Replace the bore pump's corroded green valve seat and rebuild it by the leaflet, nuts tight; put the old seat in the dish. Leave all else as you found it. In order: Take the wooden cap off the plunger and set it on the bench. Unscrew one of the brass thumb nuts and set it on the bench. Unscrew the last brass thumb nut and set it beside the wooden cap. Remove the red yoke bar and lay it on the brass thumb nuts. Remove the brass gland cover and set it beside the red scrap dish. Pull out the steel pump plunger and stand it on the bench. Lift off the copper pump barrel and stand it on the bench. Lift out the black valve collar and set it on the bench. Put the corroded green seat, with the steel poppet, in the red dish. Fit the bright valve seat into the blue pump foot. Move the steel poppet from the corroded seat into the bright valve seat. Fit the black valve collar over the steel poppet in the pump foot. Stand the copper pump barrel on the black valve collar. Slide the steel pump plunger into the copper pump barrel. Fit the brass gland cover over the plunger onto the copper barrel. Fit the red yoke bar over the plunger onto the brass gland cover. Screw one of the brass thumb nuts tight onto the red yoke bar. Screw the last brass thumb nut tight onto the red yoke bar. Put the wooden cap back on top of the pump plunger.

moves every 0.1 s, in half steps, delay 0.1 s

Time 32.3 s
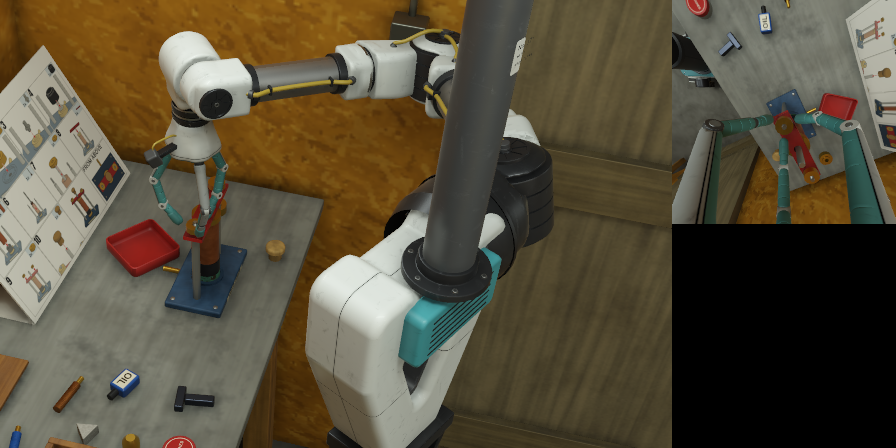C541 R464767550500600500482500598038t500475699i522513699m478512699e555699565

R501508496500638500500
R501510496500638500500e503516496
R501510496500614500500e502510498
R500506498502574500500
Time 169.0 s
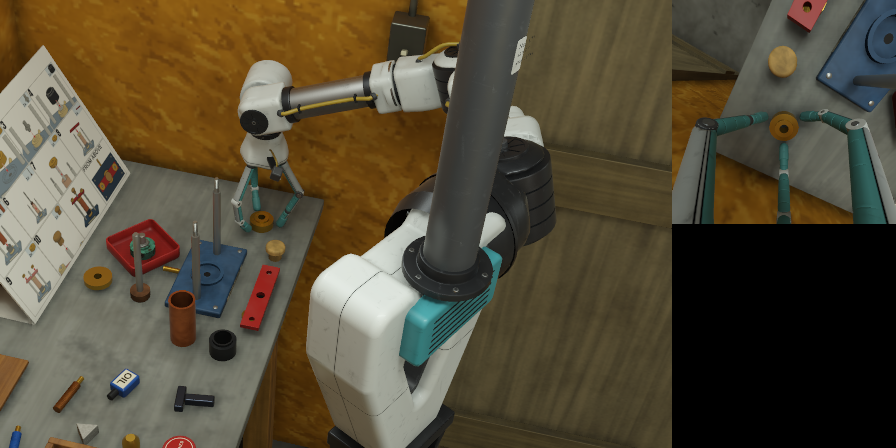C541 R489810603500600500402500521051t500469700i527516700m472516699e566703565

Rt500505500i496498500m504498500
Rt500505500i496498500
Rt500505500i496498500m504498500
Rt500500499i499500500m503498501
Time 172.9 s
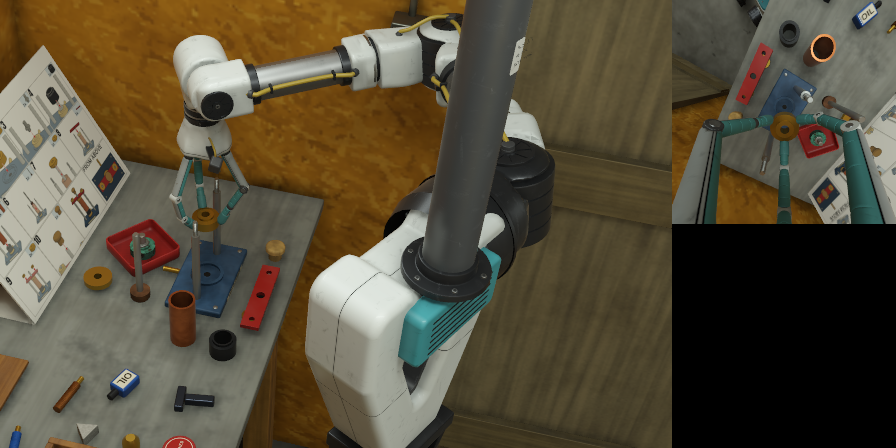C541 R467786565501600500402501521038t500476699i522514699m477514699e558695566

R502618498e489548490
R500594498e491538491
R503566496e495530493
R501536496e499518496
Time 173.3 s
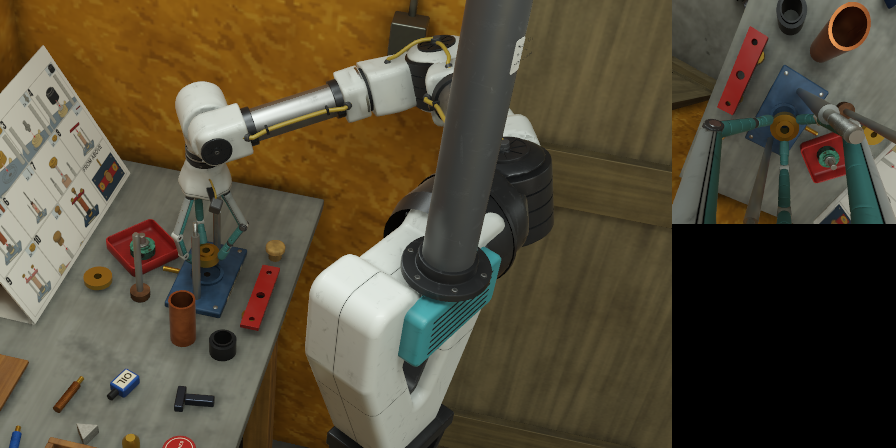C541 R467800565501600500402501521038t500476699i522514699m477514699e556702564

hold
hold
hold
Rt500515496i478487492m521489493
hold
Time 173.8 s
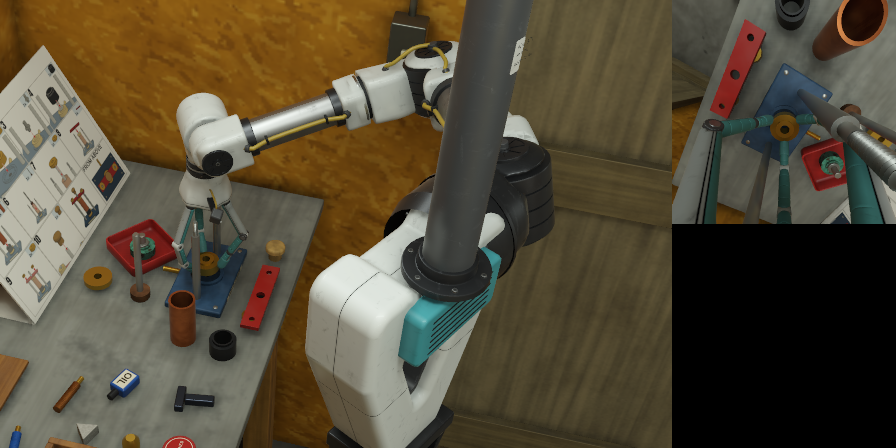C541 R467803565500600500402500521038t500476699i522514699m477514699e555703564

R500498498
R500500498
R502504498
R503506496
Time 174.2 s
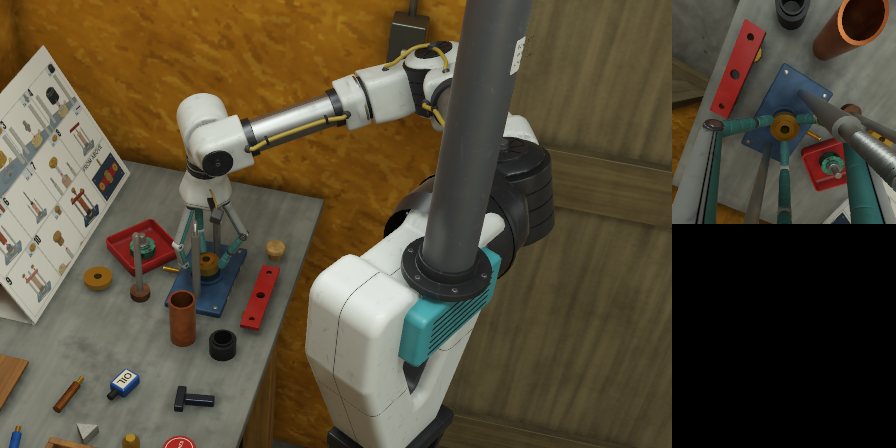C541 R467803565500600500402500521038t500476699i522514699m478514699e555704564

R503506496
R501506496
R501506496
R500508498
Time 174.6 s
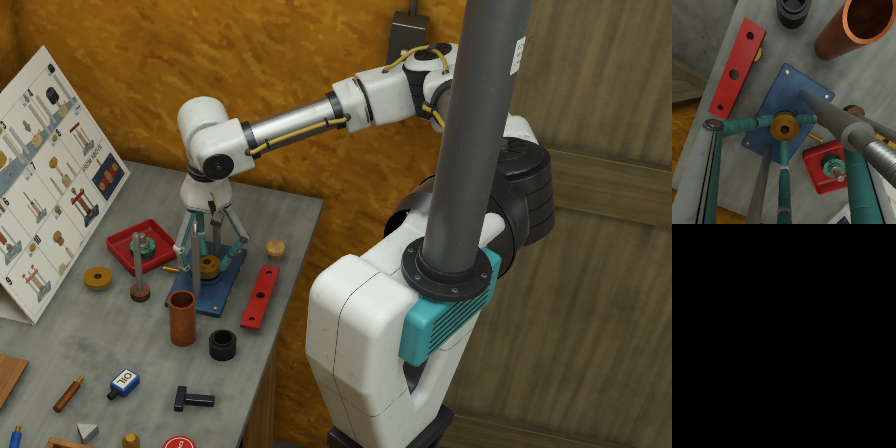C541 R468805565500600500402500521038t500476699i522514699m478514699e555704564

R500508498i477488492m520488493
R500508498
R499508496
R501508496
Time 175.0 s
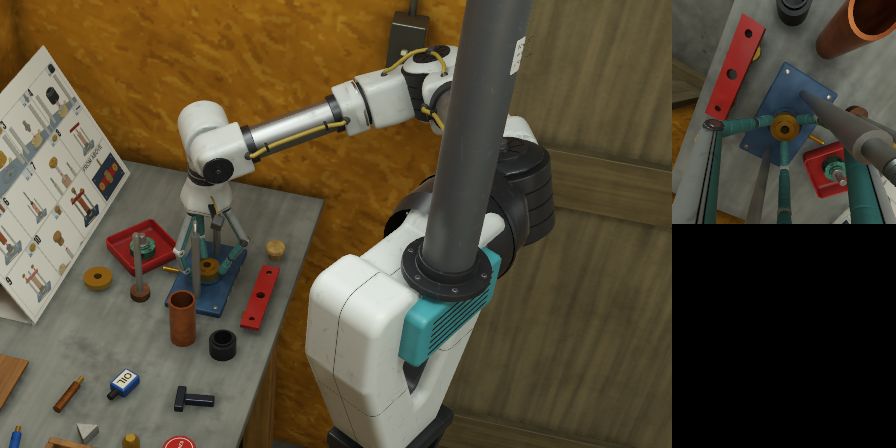C541 R468807565500600500402500521038t500476699i522514699m477514699e555705564

R501506496
R500496498
hold
hold
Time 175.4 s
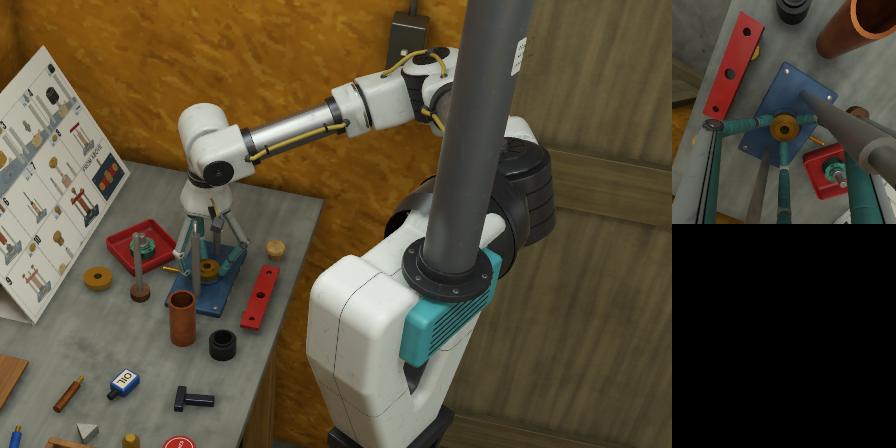C541 R468807565500600500402500521038t500476699i522514699m477514699e555706564

hold
R501496496
hold
R501498496t500512497i483490494m517491495
Rt500505499i493496498m507497498
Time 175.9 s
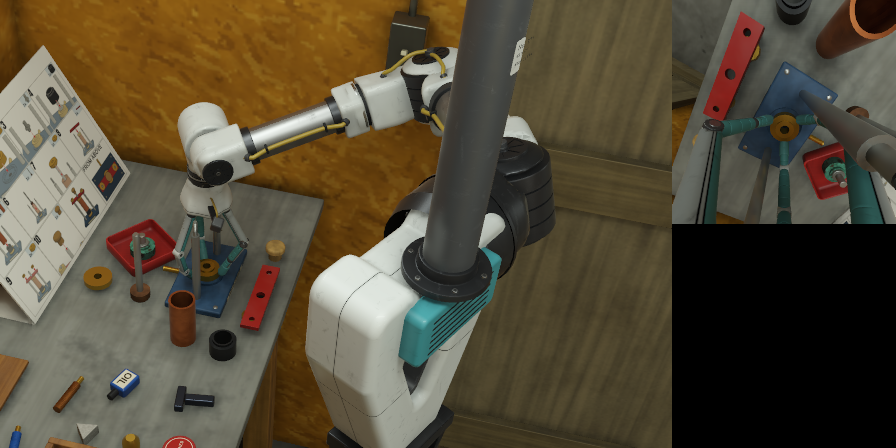C541 R468807565500600500402500521038t500476699i522514699m477514699e555705564

Rt500499500i501500500m499500500
Rt500499500m499500500
Rt500498500i501501500m499501500
Rt500498500i502501500m499501500
Rt500495500i504502500m496502500
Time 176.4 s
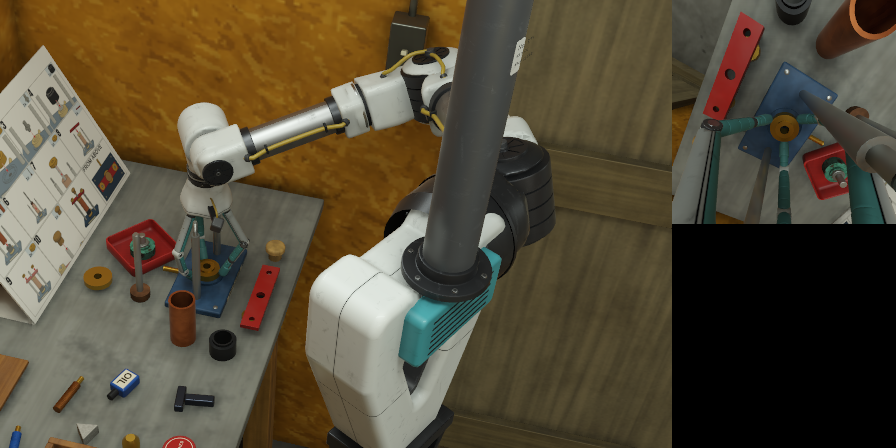C541 R468807565500600500402500521044t500473699i524516699m475515700e555706564

Rt500494500i505502500m496502500
Ri504501500
hold
hold
R500496498t500499500
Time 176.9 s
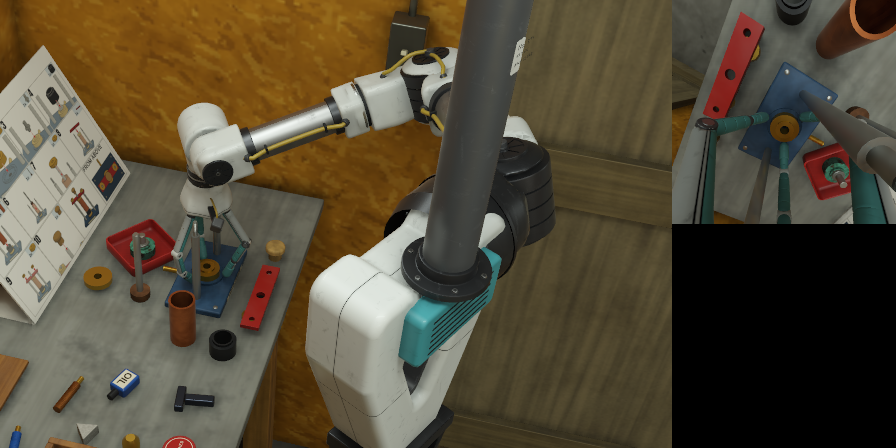C541 R468807565500600500402500521055t500467699i529517699m471517700e555706564

R500494498
R500484498
R500472498
R492456501500506500500
R477446507500514500500
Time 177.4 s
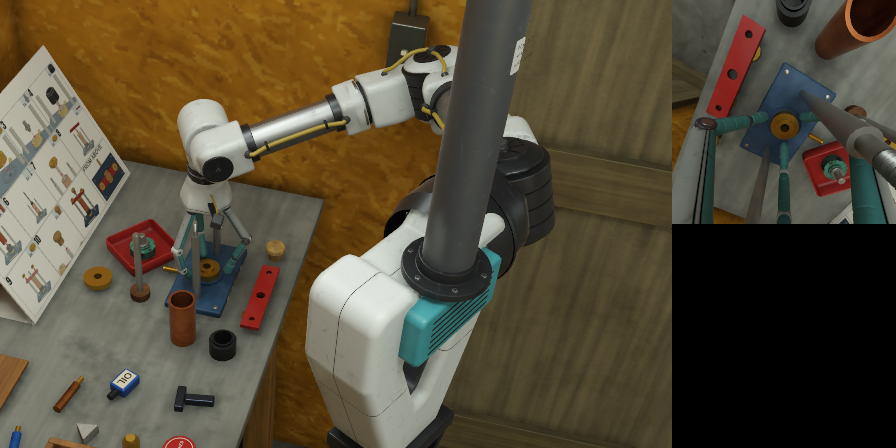C541 R467804565500600500402500522055t500466699i529517699m471517700e555704564

R448448520500530500500
R420462534500544500500
R396476547502558500500
R383488551502566500500e383504470
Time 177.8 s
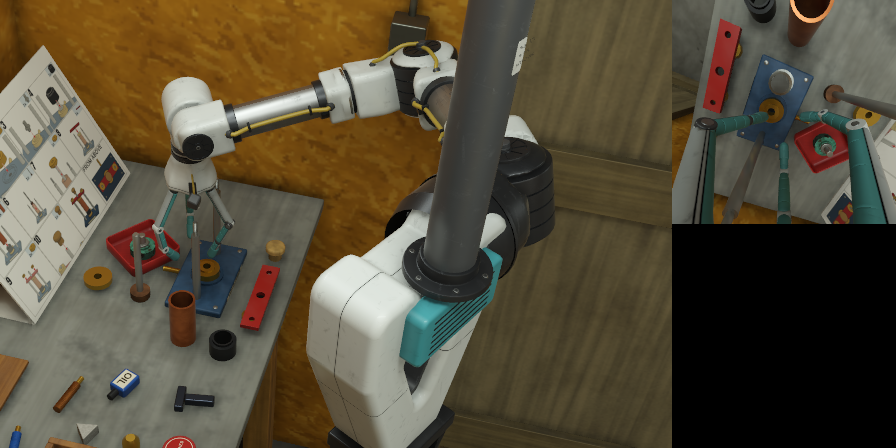C541 R457797570500600500409500542055t500466699i529517699m471517700e546703563

R389492548502562500500
R407494540502554500500
R433496530502540502500
R455496519502528502500
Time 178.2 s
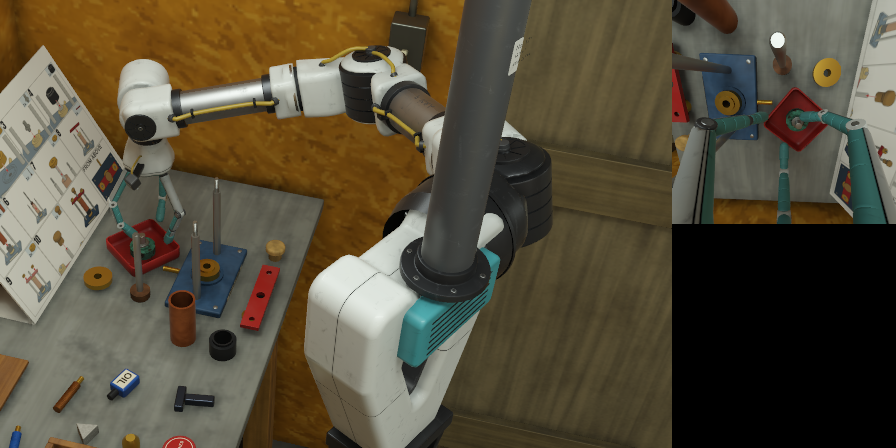C541 R439797578501600500429501570055t500466699i529517699m471517700e528704557

R476496511502516502500
hold
hold
R498498498
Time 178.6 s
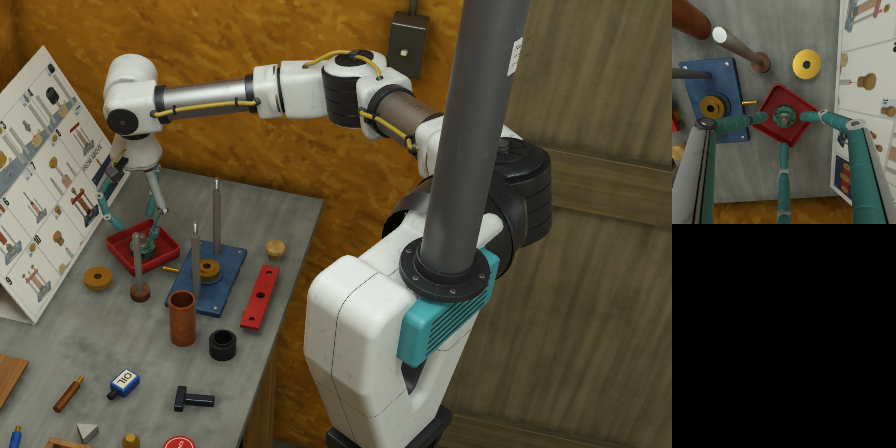C541 R437797580500600500432500574055t500466699i529517699m471517700e525704556

hold
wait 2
R501506496t500504500i496497500m504497500
R503516496t500510500i491495500m509494500
R503528496t500511500i490494500m510494500
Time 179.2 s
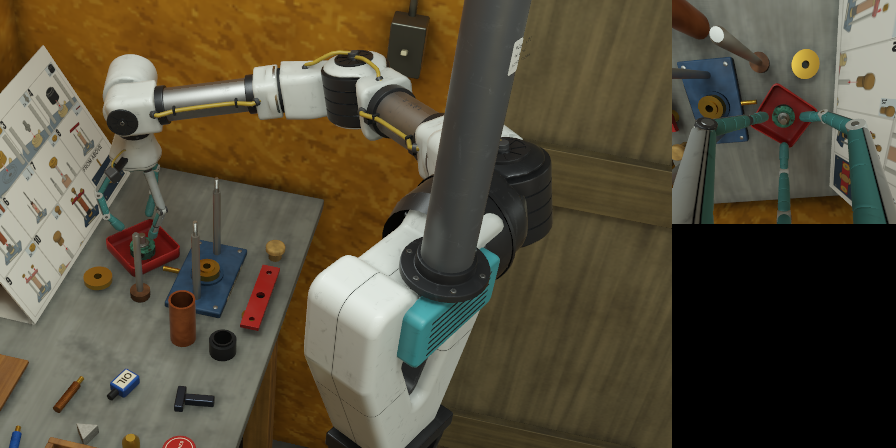C541 R437798580500600500432500573045t500471699i525515699m475514700e524705556

R500532498t500501500i498499499m502499499
R501530496t500505499i493496498m508496498
R501524496t500504500i498498500m502499500
Rt500503500i497498500m504498500
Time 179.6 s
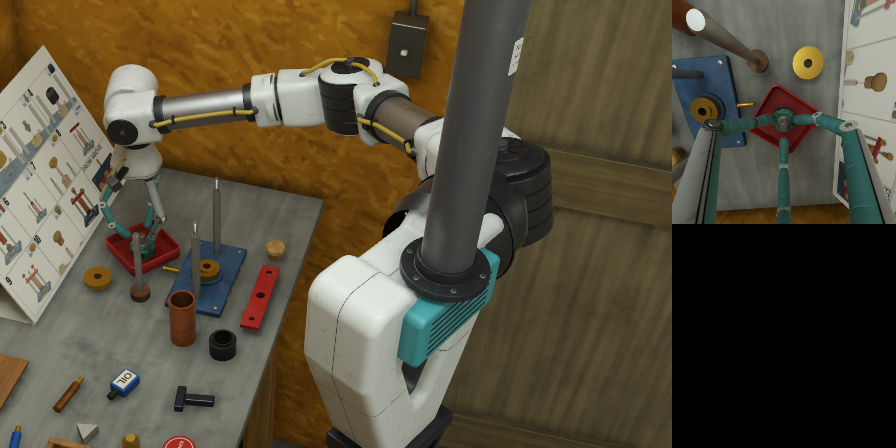C541 R437803580500600500432500573030t500478698i518511698m483510698e524708554

Rt500499501i501501501m499501501
R500500498t500501500i498499500m502499500
Rt500507499i492496498m508495498
Rt500501500i499499500m501499500
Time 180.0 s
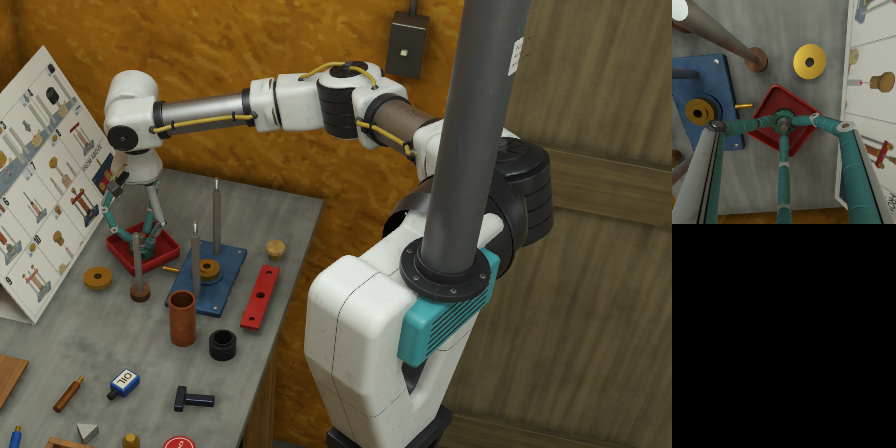C541 R437804580500600500432500573022t500481699i515509698m486508698e523708554

Ri503502501m496502501
Rt500502501i500500502m501500502
Rt500504501m503498501
Rt500504500
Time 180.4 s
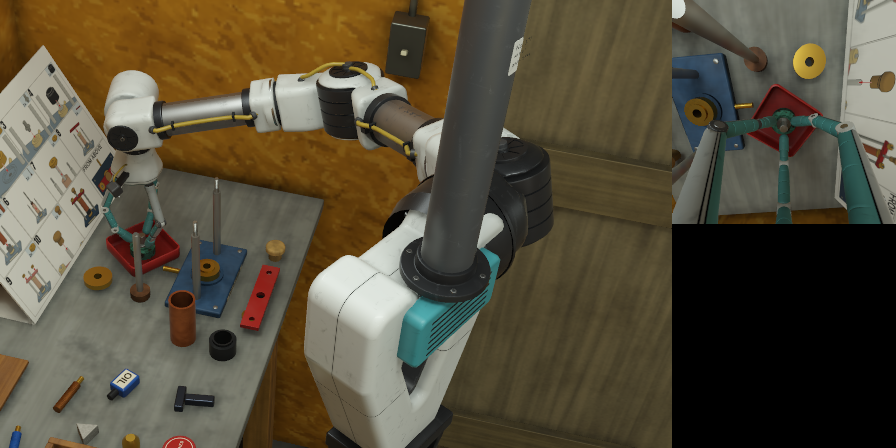C541 R437804580500600500432500573021t500483699i515509699m486508700e523708554

Rt500505500i496497500m505497500
Rt500506500i495497500m505497500
Rt500505500m505497500
Rt500501499i499499499m502499499
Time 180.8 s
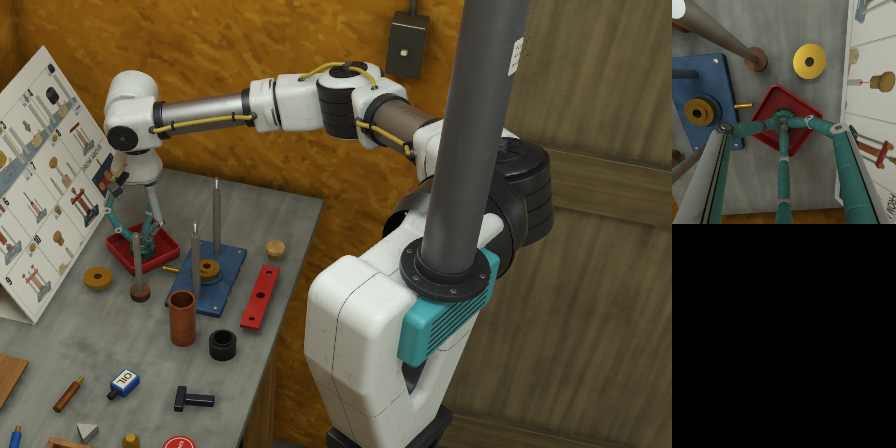C541 R437804580500600500432500573010t500488700i510506700m491505700e523708554

Rt500505498i493496497m508496497
Rt500510496i487493495m513492494
Rt500513495i484491493m517490492
hold
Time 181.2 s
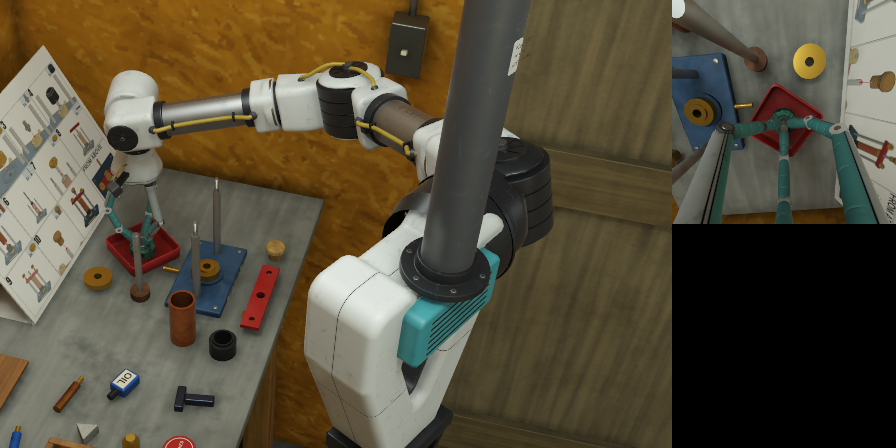C541 R437804580500600500432500573008t500490699i509505699m492505700e523708554

Rm516491493
hold
Rt500511496
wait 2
R501488496
R501476496
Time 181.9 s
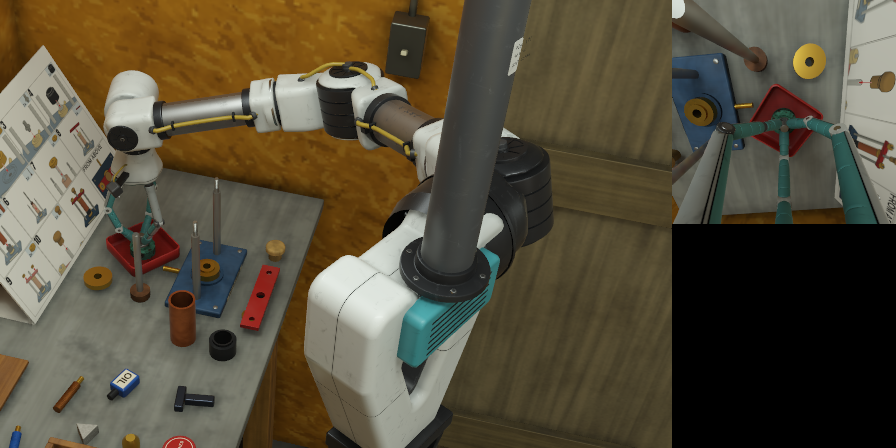C541 R437804580500600500432500573007t500490699i509506699m492505699e523708554

R503460494
R509448493500496500500e514474514
R528440486500486498500e533464525
R548438475500472498500e558464533
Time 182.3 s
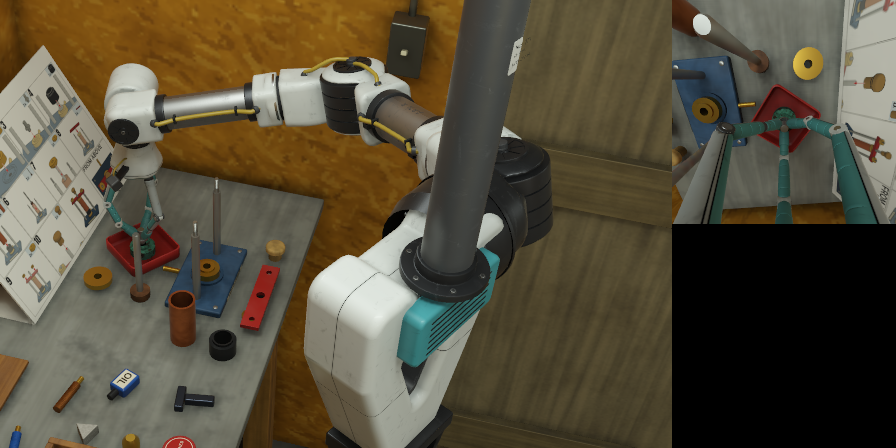C541 R438798579500600500431499573007t500490699i509506699m492505699e526704557

R577452461500458498500
R596466452498446500500
R609482448498438500500
R609492446498438500500
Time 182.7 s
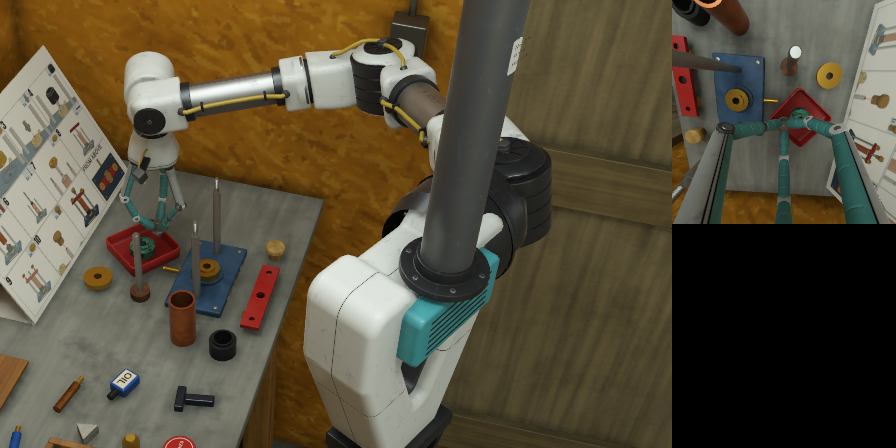C541 R450791574500600501416499554007t500490699i509506699m492505699e543701563

R597504450498444498500
R579514458498454498500e571496511
R551522471498470498500
R529526484500482500500
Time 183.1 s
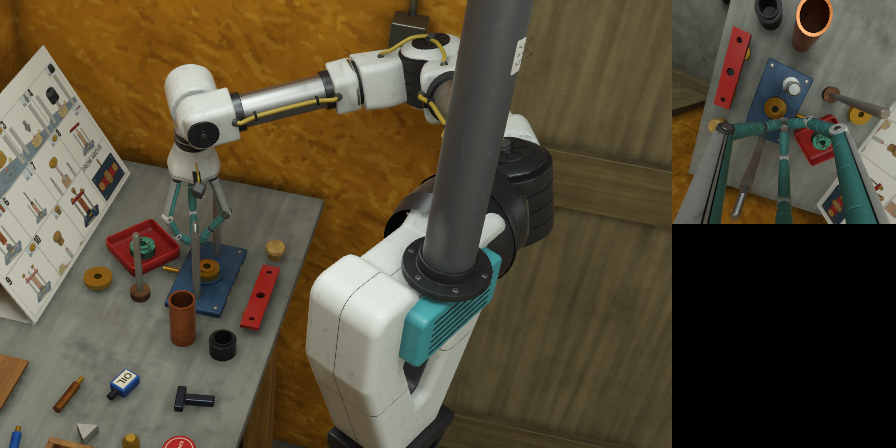C541 R466793566500600501403500524007t500490699i509506699m492505699e556700565

R511520492
R505510495500498500500
hold
Ri484490493
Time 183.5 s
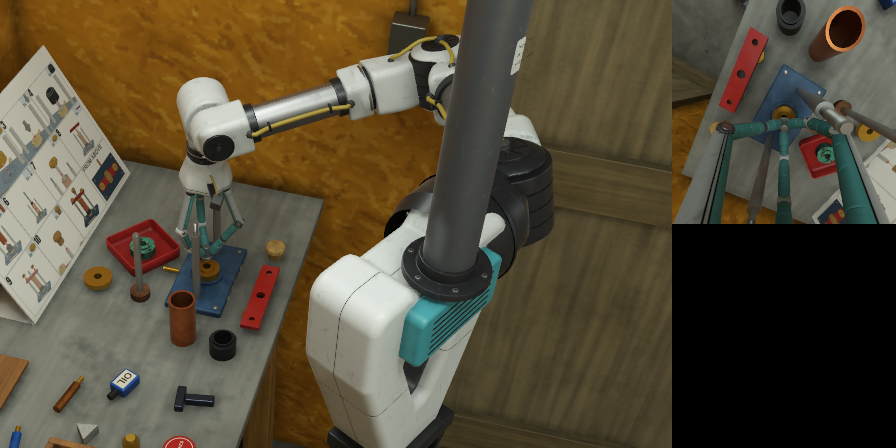C541 R467796565500600500402500521007t500490699i509506699m492505699e557701565

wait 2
R500500498
R500502498
R500504498
R500506498
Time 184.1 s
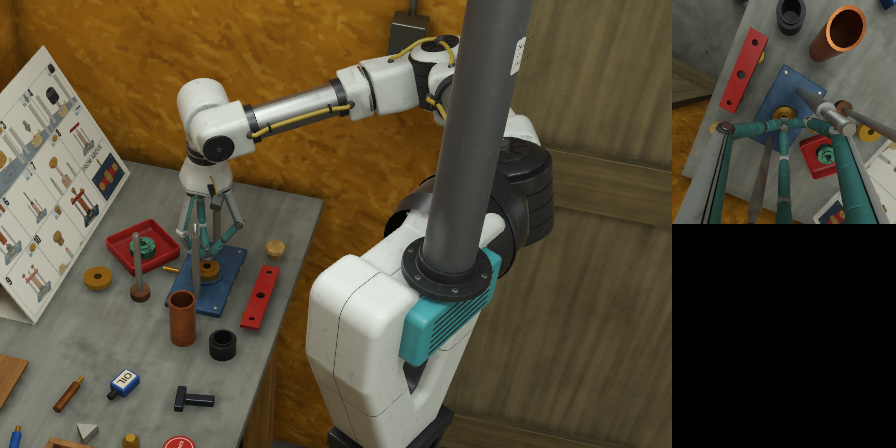C541 R467796565500600500402500522007t500490699i509505699m492505699e557701565

R500508500
R500508498
R500508498
R498508498
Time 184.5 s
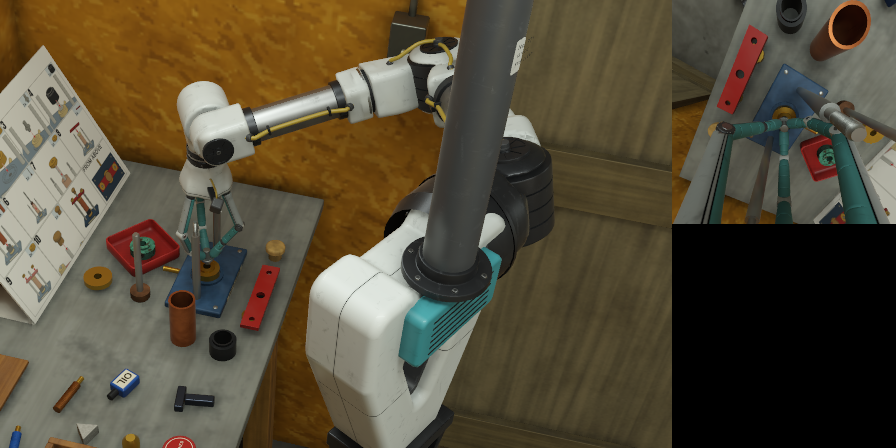C541 R467798565500600500402500521007t500490699i509505699m492505699e557702565

R500508498
R500510498
R501510496
R501510496
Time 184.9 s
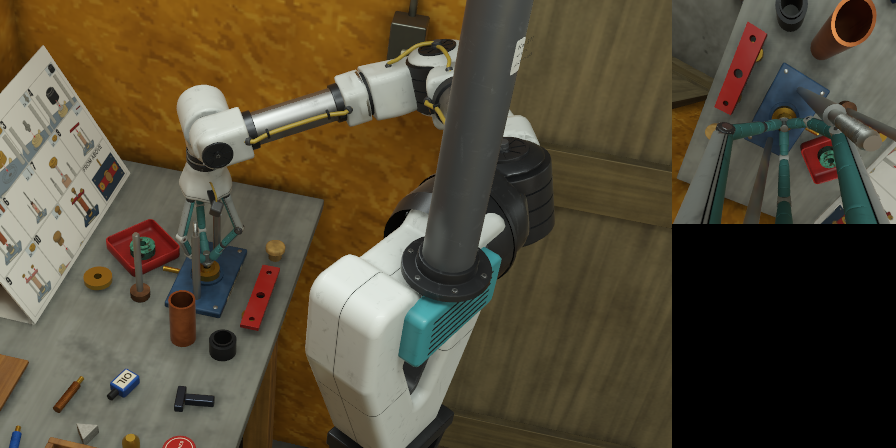C541 R467800565500600500402500521007t500490699i509505699m492505699e556703564

R501508496
R500508498
R500508498
R500508498
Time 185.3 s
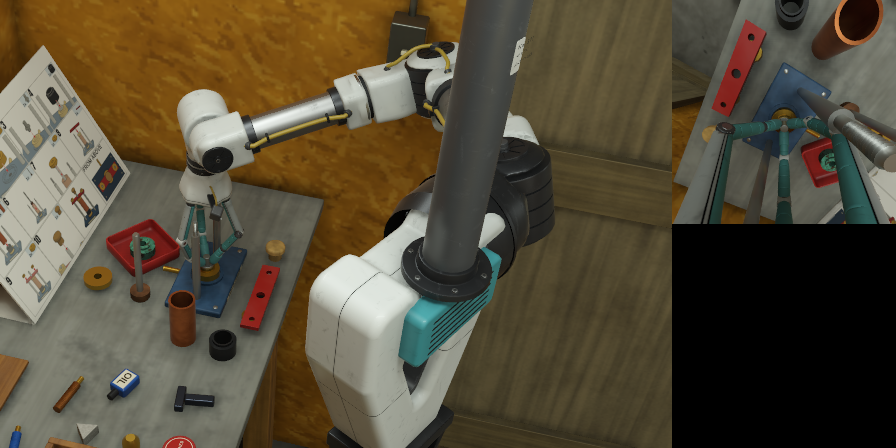C541 R467802565500600500402500521007t500490699i509505699m492505699e556704564

hold
R500496498
hold
hold
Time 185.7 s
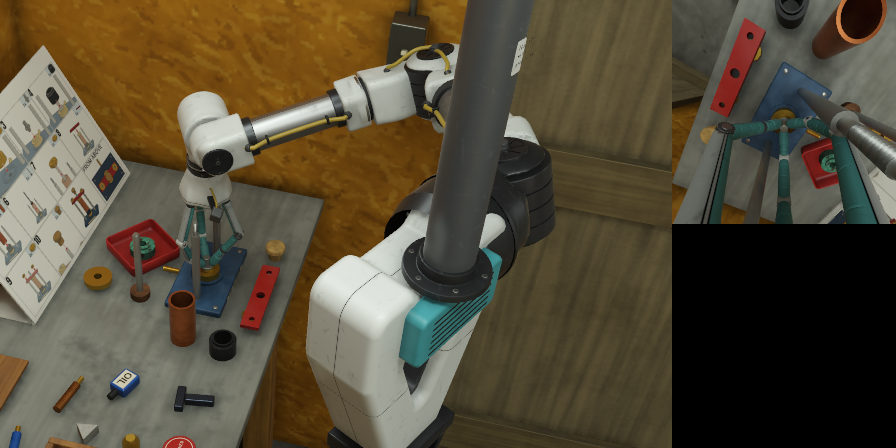C541 R467802565500600500402500521007t500490699i509505699m492504699e556704564

hold
hold
hold
R501498496t500508498i488493495m512493495
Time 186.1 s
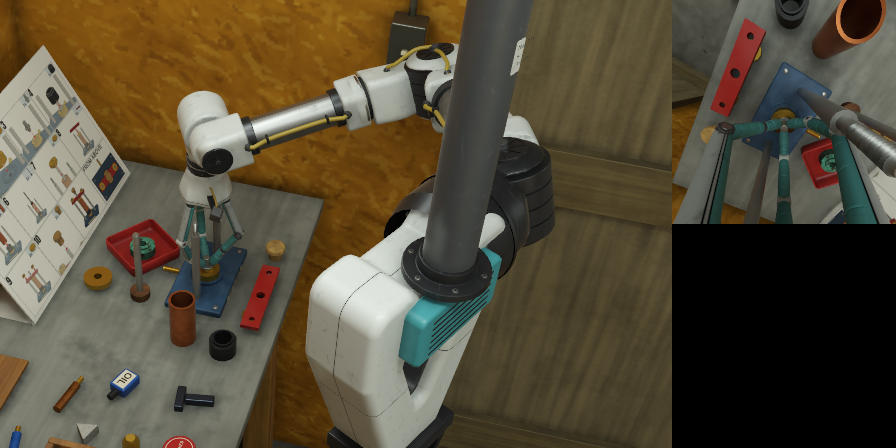C541 R467802565500600500402500521007t500490699i509505699m492505699e556704564

Rt500503499i496497498m504497498
Rt500499500i501500500m499500500
Ri501501500m499501500
Rt500498500i501501500m499501500
Rt500498500i502501500m498501500
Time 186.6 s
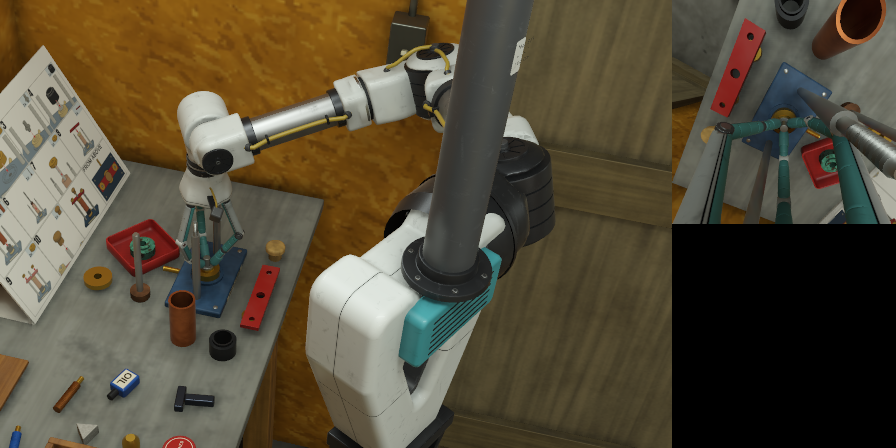C541 R467802565500600500402500522012t500487699i511506699m490506700e556704564

Rt500494500i505503500m494503500
Rt500489500i509505500m489506500
Rt500485500i513507500m486508500
Rt500483500i515508500m485509500
Rt500490500i510506500
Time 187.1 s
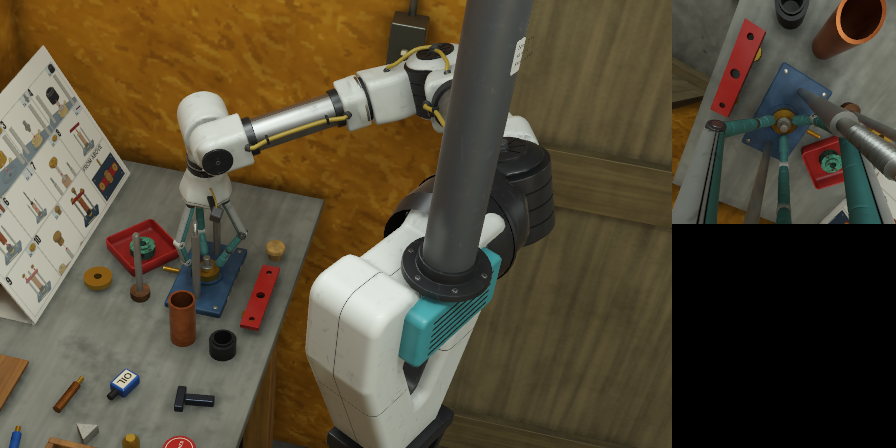C541 R467802565500600500402500521041t500472699i523513699m477513700e556704564

hold
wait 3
R500496498
R500494498
R500484498
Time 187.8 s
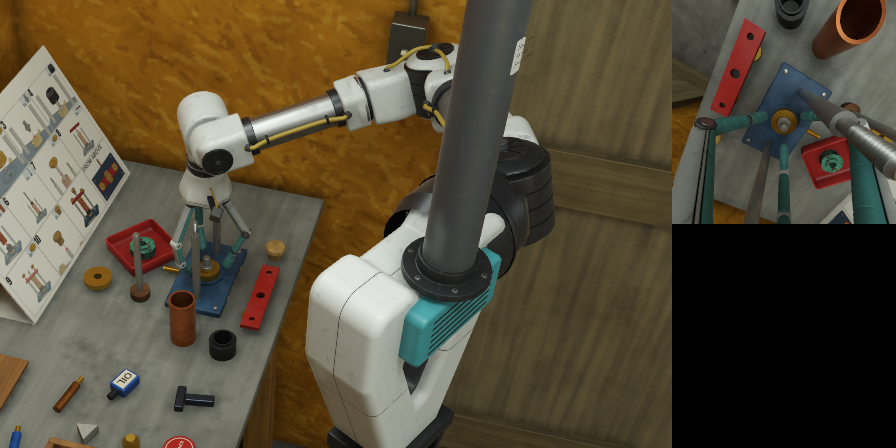C541 R467802565500600500402500521058t500465699i530517699m469518700e556704564

R500470498
R501444496
R501420496
R501392496
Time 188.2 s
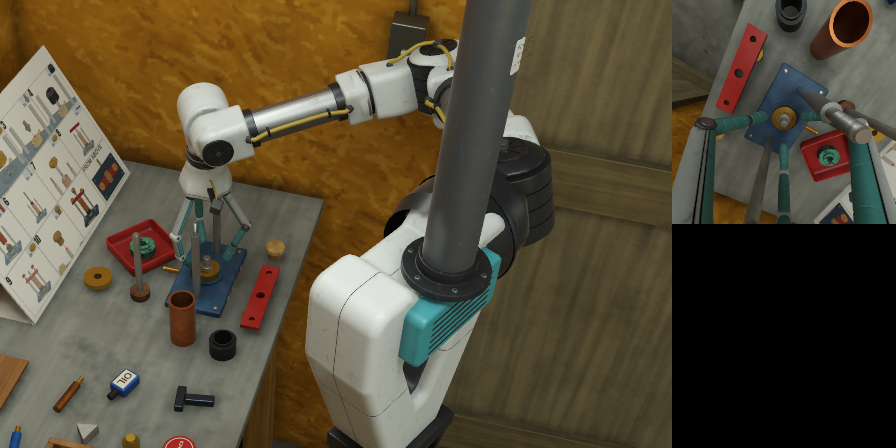C541 R467795565500600500402500522058t500465699i530517699m469518700e557701565

R498372498
R501364496e511444510
R501366492e505440509
R505384479
